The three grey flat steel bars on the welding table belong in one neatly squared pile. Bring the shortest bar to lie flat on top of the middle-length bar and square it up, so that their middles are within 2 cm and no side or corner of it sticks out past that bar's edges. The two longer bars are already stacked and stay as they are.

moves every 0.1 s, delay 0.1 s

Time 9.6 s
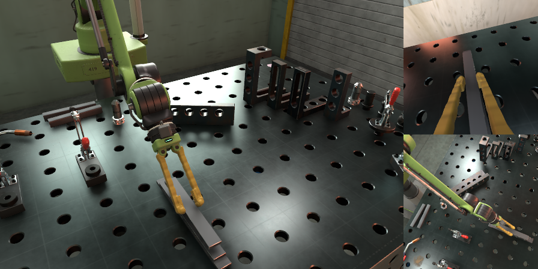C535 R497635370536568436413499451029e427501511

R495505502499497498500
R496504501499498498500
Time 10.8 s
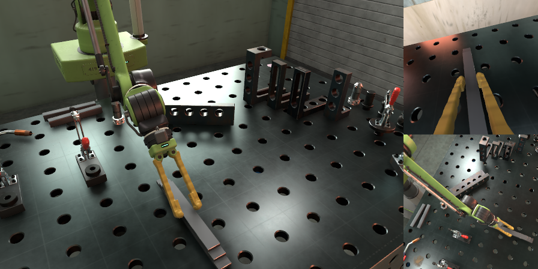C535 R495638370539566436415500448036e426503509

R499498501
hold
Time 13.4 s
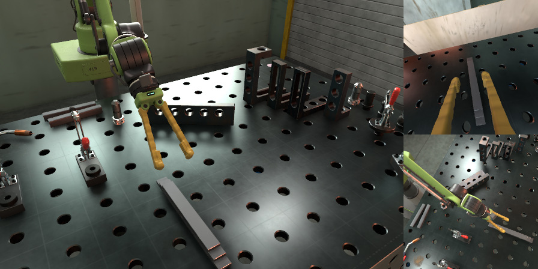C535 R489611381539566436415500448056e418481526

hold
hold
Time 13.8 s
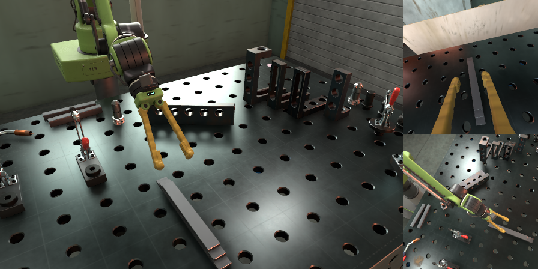C535 R489611381539566436415500448056e418481526

hold
hold
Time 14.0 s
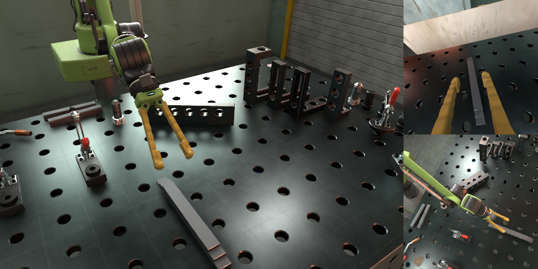C535 R489611381539566436414500448056e418481526

done
